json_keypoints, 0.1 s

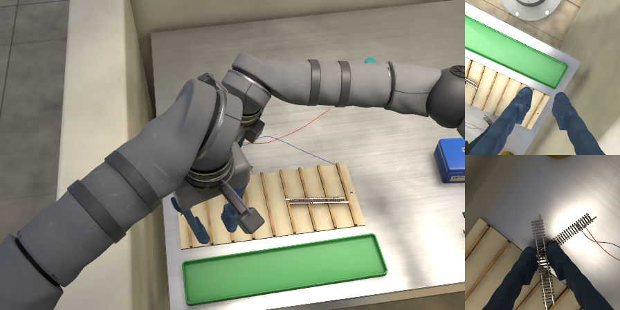R 642 0 49, 19 10 -98, 40 -91 -2, 14. L 420 150 233, 4 -3 -100, 12 99 -3, 28. Camera 38 333 956, 53 -30 -79, -52 -85 -2
{"right": {"points": [618.8, -12.4, 165.6, 635.0, 15.5, 48.8, 648.8, -15.8, 48.2]}, "left": {"points": [415.2, 153.9, 352.9, 422.8, 173.9, 232.4, 417.1, 125.9, 233.8]}}

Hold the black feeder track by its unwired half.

{"right": {"points": [646.8, -27.8, 164.4, 671.6, -12.6, 47.2, 675.6, -39.7, 47.8]}, "left": {"points": [454.0, 129.9, 324.1, 470.9, 143.6, 203.6, 459.7, 96.7, 206.4]}}
